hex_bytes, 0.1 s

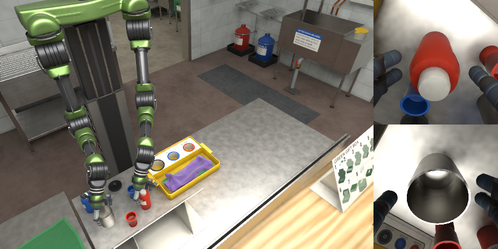R -425 1130 680, 0 100 0, 14 0 99, 90, tips 0 -54 146, 12 53 147, -12 53 147. L -245 1117 766, 0 100 0, -40 0 -92, 77, tips 0 48 145, 12 -46 146, -12 -47 146. Base. Camera 1216, -2 65 76, 100 3 0

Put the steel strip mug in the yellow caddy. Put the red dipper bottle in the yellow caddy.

80080080080080080047180080080080080080080080080080080080080080080061D800800800800800800800800800800800800
